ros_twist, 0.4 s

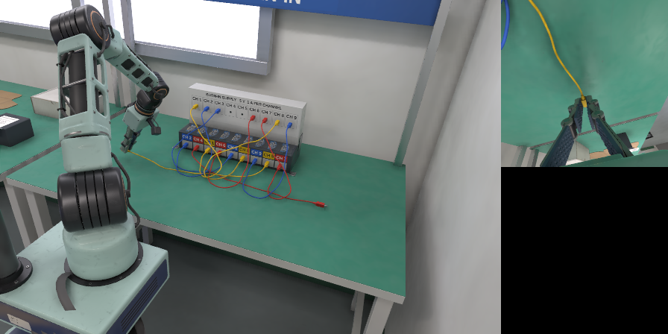R 551 326 59, 6 50 -86, -99 11 -1, 11. Base. Camera -407 -434 674, 82 26 -50, 34 -94 6

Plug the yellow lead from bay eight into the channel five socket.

twist: {linear: {x: 0.040, y: -0.100, z: 0.159}, angular: {x: -0.01, y: 0.00, z: -0.45}}
gripper: {position: 0.000}
cmd_vel: {linear: {x: 0.000, y: 0.000}, angular: {z: 0.000}}
